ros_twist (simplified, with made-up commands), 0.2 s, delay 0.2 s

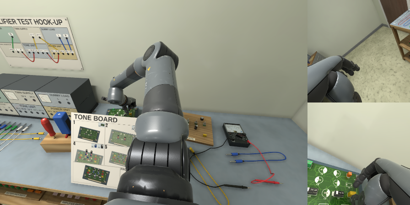R 302 -743 60, -1 -8 -100, -28 -96 8, 5, tips 17 31 124, 25 61 125, 6 44 75, -13 40 66. L 556 241 384, 0 0 -100, -100 0 0, 96, tips 17 13 122, 29 -106 123, 6 -107 125, -18 -107 121. Base. Head -83 35. Camera 61 -88 608, 10 -81 -58, -99 -12 0

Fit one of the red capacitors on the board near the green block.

right_twist: {linear: {x: -0.214, y: 0.071, z: 0.007}, angular: {x: 0.02, y: 0.00, z: -0.25}}
right_gripper: {position: 0.006}
right_thumb: {thumb_x: 0.000, thumb_y: 0.000, thumb_z: 0.000}
right_index: {index_x: 0.000, index_y: 0.000, index_z: 0.000}
right_middle: {middle_x: 0.000, middle_y: 0.000, middle_z: 0.000}
right_ring: {ring_x: 0.000, ring_y: 0.000, ring_z: 0.000}
left_twist: {linear: {x: 0.000, y: 0.000, z: 0.000}, angular: {x: 0.00, y: 0.00, z: 0.00}}
left_gripper: {position: 0.096}
left_thumb: {thumb_x: 0.000, thumb_y: 0.000, thumb_z: 0.000}
left_index: {index_x: 0.000, index_y: 0.000, index_z: 0.000}
left_middle: {middle_x: 0.000, middle_y: 0.000, middle_z: 0.000}
left_ring: {ring_x: 0.000, ring_y: 0.000, ring_z: 0.000}
cmd_vel: {linear: {x: 0.000, y: 0.000}, angular: {z: 0.00}}
head: {pan: 0.00, tilt: 0.00}
